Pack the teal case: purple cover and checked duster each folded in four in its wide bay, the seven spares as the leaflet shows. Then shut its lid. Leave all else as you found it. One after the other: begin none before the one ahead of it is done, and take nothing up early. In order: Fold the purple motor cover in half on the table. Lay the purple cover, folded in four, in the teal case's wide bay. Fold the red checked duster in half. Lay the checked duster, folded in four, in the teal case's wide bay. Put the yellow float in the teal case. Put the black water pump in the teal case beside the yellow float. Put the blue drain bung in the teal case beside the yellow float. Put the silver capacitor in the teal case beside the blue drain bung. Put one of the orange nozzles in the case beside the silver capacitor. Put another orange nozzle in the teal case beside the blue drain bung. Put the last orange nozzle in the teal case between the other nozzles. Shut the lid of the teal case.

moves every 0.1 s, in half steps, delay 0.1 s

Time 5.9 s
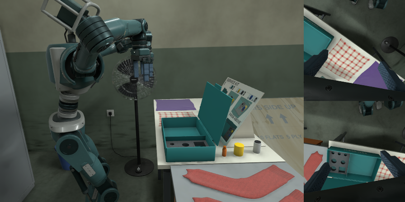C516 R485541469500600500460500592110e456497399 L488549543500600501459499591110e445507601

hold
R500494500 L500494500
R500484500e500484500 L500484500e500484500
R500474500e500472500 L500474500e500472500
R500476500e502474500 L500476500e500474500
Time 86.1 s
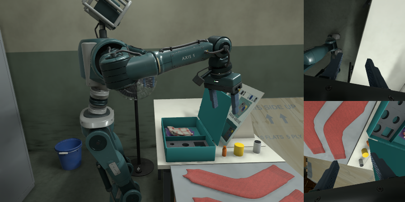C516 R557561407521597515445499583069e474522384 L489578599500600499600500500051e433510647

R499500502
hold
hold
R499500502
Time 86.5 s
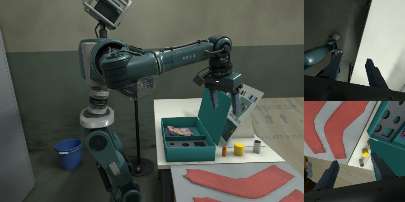C516 R557561407521597514444500583069e474522384 L490578599500600499600500500051e433510647

hold
hold
hold
B500500501
B498498503
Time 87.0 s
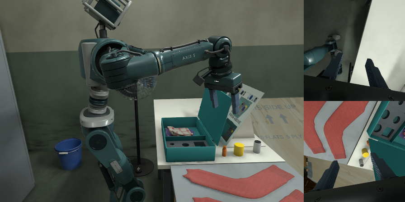C516 R557561408521597514444500583069e474522384 L490578599500600500600500500051e433510647

B496494506
R500500500 B494491510
B492488514
B489486517
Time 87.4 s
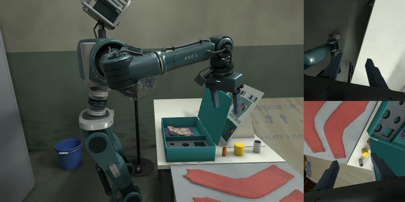C516 R558561408521597515443500582069e475522383 L487578597500600500600500502051e430510644

B487483520
B486480524
B484477527
B482475530
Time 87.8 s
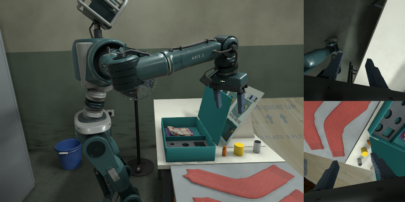C516 R562561407520597516437500578069e480522377 L478578592500600499600500509051e419510636

B480473532
B479470535
B478468537
B477466540
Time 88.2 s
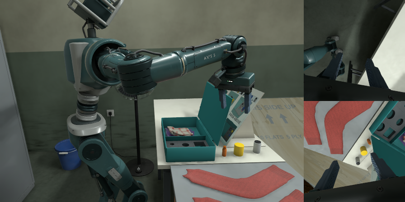C516 R566561407518597518430500571069e488522370 L465578583500600499598500519051e403510621

B476465541
R500500500 B474463543
B473461545
B473460546
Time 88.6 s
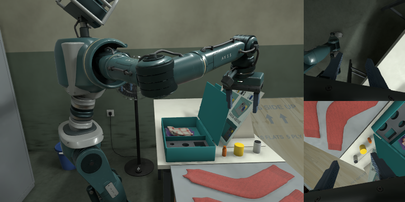C516 R573561407516597520422500562069e499522361 L450578569500600499595500531051e384510600

B473460547
B472459548
B472458548
B472458548
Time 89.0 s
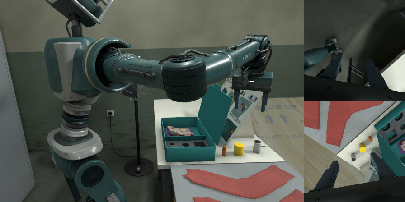C516 R580561408513597522414500551069e514522352 L436578551500600499590500544051e366510573

B472459548
B472459548
B472459548
B472460547
